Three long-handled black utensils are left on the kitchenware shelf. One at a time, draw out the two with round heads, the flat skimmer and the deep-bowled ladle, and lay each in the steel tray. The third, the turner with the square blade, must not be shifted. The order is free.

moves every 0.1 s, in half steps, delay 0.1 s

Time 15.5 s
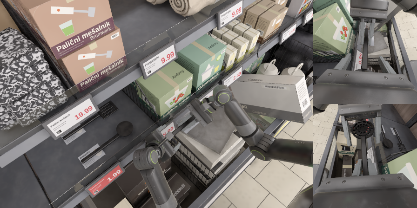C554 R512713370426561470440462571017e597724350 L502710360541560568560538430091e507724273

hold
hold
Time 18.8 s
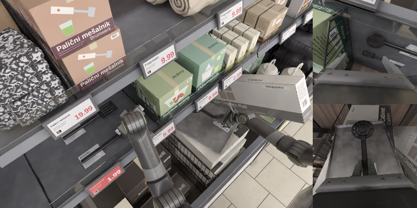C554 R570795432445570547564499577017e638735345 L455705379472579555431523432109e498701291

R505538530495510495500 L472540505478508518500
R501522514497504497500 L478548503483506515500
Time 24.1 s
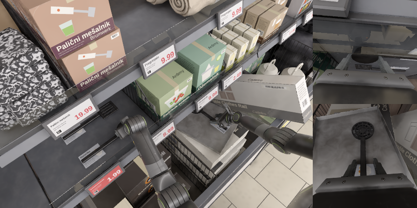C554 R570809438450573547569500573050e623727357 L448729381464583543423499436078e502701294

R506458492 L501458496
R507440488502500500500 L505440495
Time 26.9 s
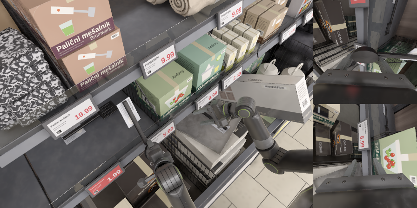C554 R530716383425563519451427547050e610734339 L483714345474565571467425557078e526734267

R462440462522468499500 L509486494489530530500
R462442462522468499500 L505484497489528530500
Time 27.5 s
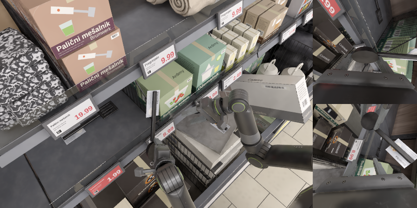C554 R516697371421561507439421508050e590724342 L485710344476565572514429569078e524732269

R469448467519474501500 L501484506486524526500
R474456471517478502500 L501488506489520521500
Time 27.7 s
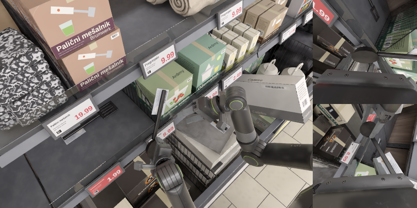C554 R512690367420560502440420494050e585720343 L484708345476567570529436571078e522731272

R482468478513484503500 L501490504493514514500
R490480486507490502500 L502492501496510509500
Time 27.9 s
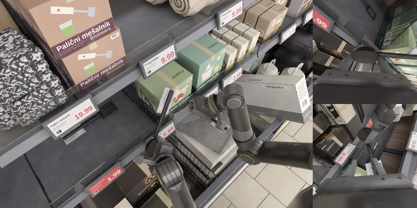C554 R508685364420560500441421483050e581716343 L484707346476568569540442571078e521729273

R496490493502494501500 L502496500497504505500
hold
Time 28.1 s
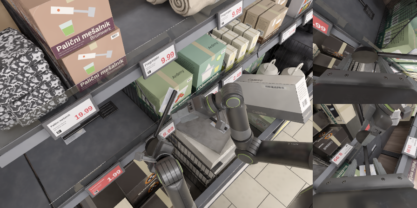C554 R507683363419559498443421478050e579715343 L484706346476569569545445571078e521729274

L504498499
hold
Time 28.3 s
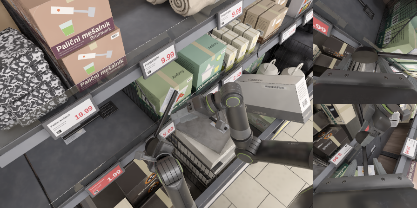C554 R507683362419559497443421477050e579714344 L484706346476569568545446571078e521729274

hold
hold
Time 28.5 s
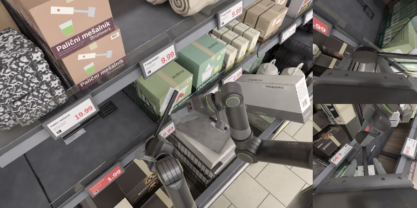C554 R507683363419559497443421477050e579715344 L484706346476569568545446571078e521729274

R504500499 L502498500
R504502501
hold
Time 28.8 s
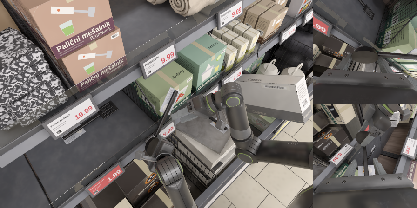C554 R507683363419559497443421477050e579715344 L484706346476569568545446571078e521729274

hold
hold
R481508507
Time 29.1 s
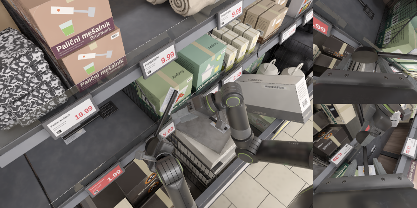C554 R507683363419559497443421477050e579715344 L484706347476569568545446571078e521728274

R463518517
R460520522501498498500 L502498500
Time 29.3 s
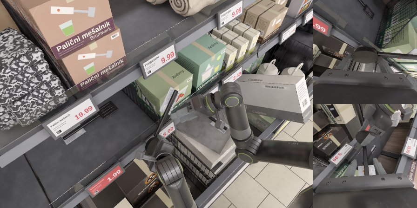C554 R505684364419559497443421477050e579715344 L484706346475569568545446571078e521728275

R466518521
R476512518
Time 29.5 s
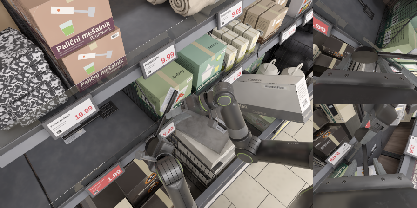C554 R500687366420560497442422477050e578714344 L484706347475569568545446571078e521728275

R485506514
R493502506500500500500
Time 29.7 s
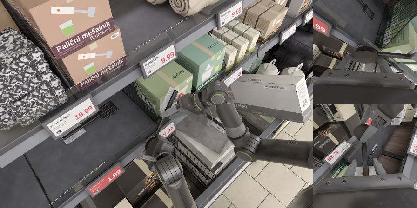C554 R497688369420560497442422476050e578713345 L484706347476569568545446571078e521728275

hold
hold
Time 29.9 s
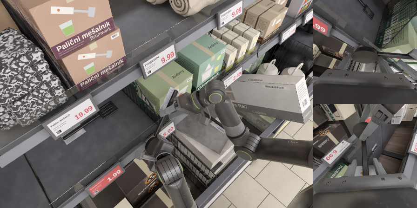C554 R496689370420560497442422476050e578712346 L484706347475569568545446571078e521728275

hold
R504498499500500500460
R504498499500500500460
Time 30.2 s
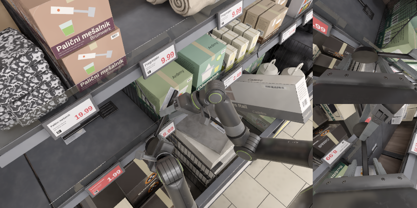C554 R496689370420560497442422476050e578712346 L484706347476569568545446571078e521728275

R504498499500500500460
R501498498
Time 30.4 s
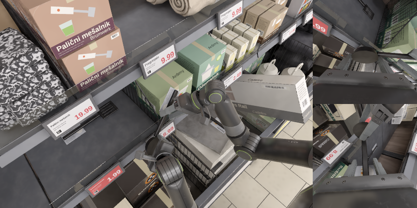C554 R496689370420560497442422476050e578712346 L484706347476569568545446571078e521728275

R501498498500500500460
R501498498500500500467
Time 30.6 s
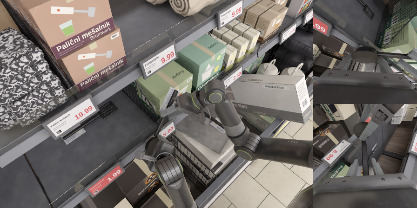C554 R496689370420560497442422476033e578712346 L484706347476569568545446571078e521728275

hold
hold
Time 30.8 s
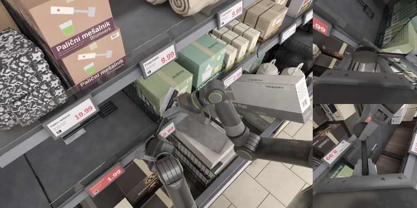C554 R496689370420560496442422476017e578712346 L484706347476569568545446571078e521728275

hold
hold
L501498498500500500532
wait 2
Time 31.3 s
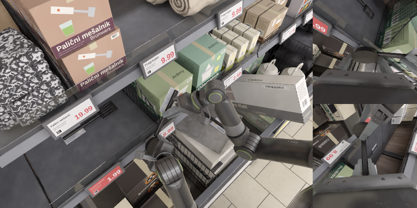C554 R496689370420560496442422477017e578712346 L484706347476569568545446571078e521728275

hold
L504498499
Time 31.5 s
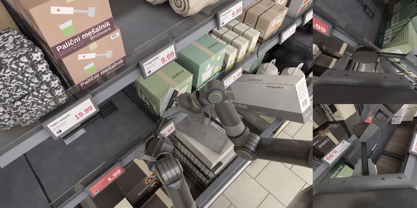C554 R496689370420560497442422477017e578712346 L484706347476569568545446571099e521728275

hold
R502504500 L507496494
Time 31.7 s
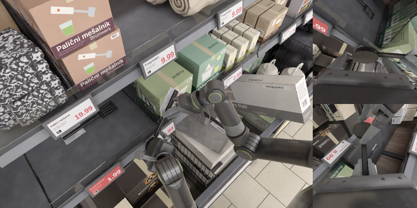C554 R496689370420561497442422476017e578712346 L484706347476569568545446571110e521728275

R498518500 L514492488
R501542504496504501500 L521484476
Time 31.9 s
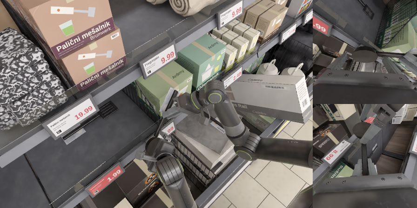C554 R496690370420561497442422476017e578712346 L485706346476569568545446571110e521728275

R514568505489508499500 L525478459504500501500
R530580503483514496500 L509478444509498504500
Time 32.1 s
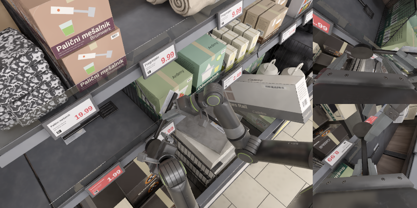C554 R496696371420560497441422479017e579715344 L487704343475569568545446571110e522729275

R543580499476518494500 L480482435509494504500
R549578498471522493500 L457486435506490500500
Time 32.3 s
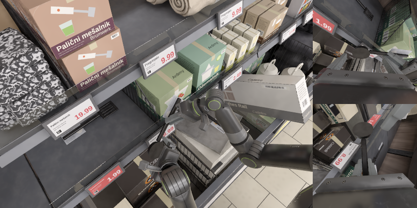C554 R500705372421562497439421489017e583720341 L487702336473565571545444569110e521730272

R551574498469522493500 L443490438500488498500
R553572497470522495500 L443492446495488497500
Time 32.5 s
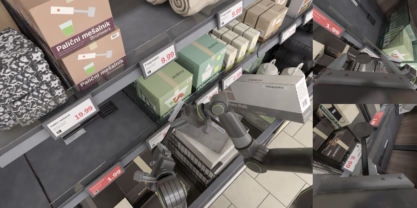C554 R505714371423563496437423504017e589725338 L481700329470564571542442570110e512731263

R555570498472522497500 L452492456493490498500
R556568500472524497500 L467492467493492498500
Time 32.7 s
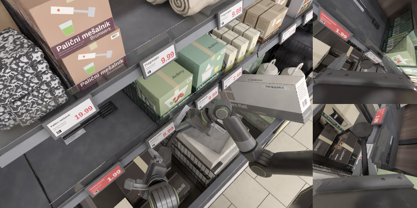C554 R510722371423564496436425518017e595730335 L475700324468566568538444573110e501728255

R554568503470524497500 L480492478496496499500
R553568505470524497500 L491494488496498501500
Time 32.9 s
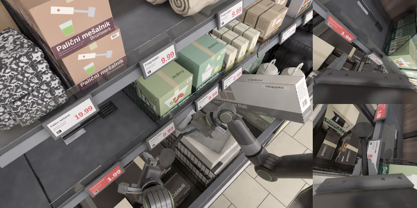C554 R516730371424564496438428532017e601734332 L471699321467568565536445576110e493725250

R550570510472524497500 L499498496498498500500
R547570513472526497500
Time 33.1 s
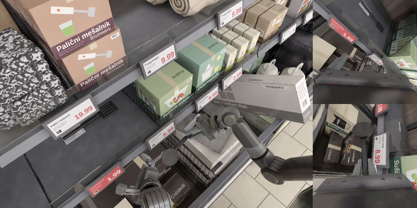C554 R522738372424565496441433545017e608737330 L470699320466569564535446576110e491724248

R545568514474526496500
R541564515477526498500 L502498500
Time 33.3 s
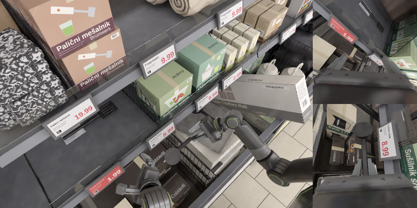C554 R527746374424565496445440558017e614739328 L470699320466569564535446576110e491724248

R535560518477528500500
R533554523478528501500
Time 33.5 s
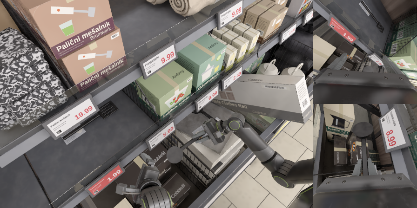C554 R531753375425566498451446568017e619740327 L470699320466569564535446576110e491724248

R528548528480530501500
R523542533482532501500
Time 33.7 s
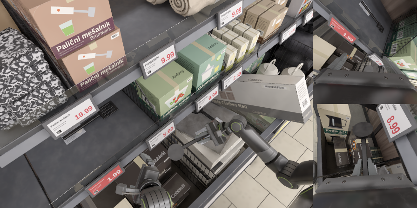C554 R534759378424565501460452578017e624741326 L470699320466569564535446576110e491724248

R521540536482532502500
R519538536483532504500
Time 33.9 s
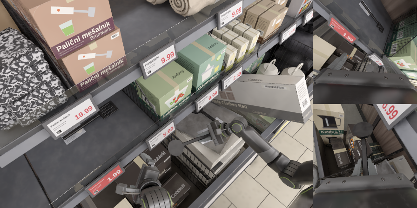C554 R536764382424565506470458586017e627741326 L470699320466569564535446576110e491724248

R518534539483534504500
R518534541484534504500
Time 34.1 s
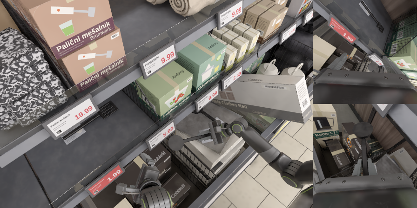C554 R538768386424564511482464591017e629742327 L470699320466569564535446576110e491724248

R517534541484534504500
R517534541484534504500
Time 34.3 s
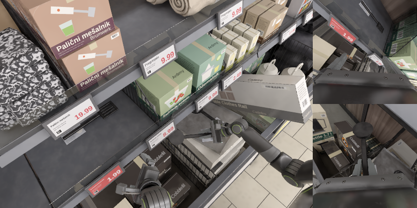C554 R540772391425564517495469595017e630741327 L470699320466569564535446576110e491724248

R517532541486534503500
R519534543486534503500
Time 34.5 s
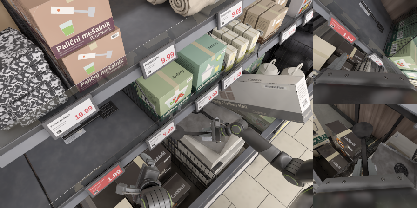C554 R542776396427564522508475597017e631741328 L470699320466569564535446576110e491724248

R517534543486534503500
R517536543486532503500
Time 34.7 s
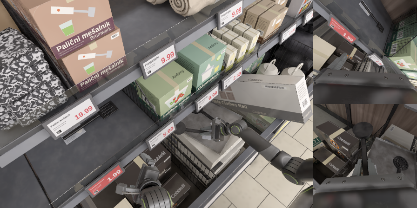C554 R544781401429565528521481596017e631741330 L470699320466569564535446576110e491724248

R517538543486532503500
R519544545486534501500
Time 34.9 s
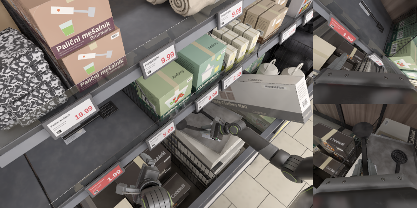C554 R545785406432566533533487593017e630740331 L470699320466569564535446576110e491724248

R519548545486534501500
R516550539486528501500
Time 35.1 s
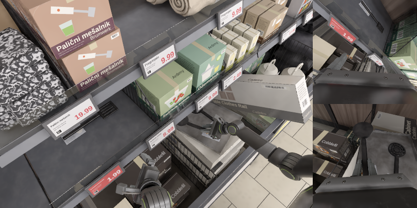C554 R547790411437567538545492589017e629739334 L470699320466569564535446576110e491724248

R513550534488522501500
R508544525492516500500
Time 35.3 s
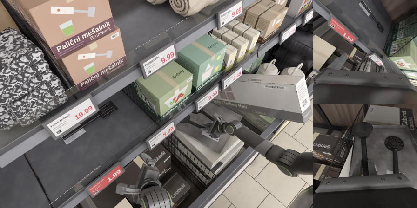C554 R549796416440569541554497584017e626738337 L470699320466569564535446576110e491724248

R505532513496510499500
R503518503498504499500
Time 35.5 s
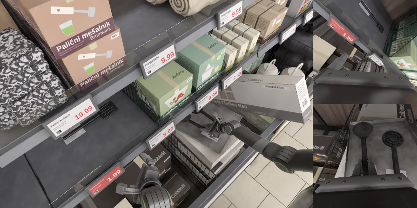C554 R549801419442570542559500581017e624737340 L470699320466569564535446576110e491724248

hold
R501498498
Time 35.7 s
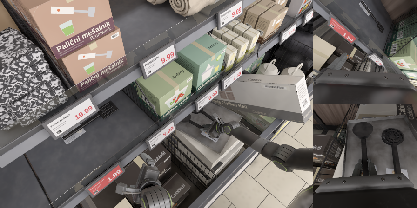C554 R550803419443571542559500580017e622736342 L470699320466569564535446576110e491724248

hold
hold
R500508498
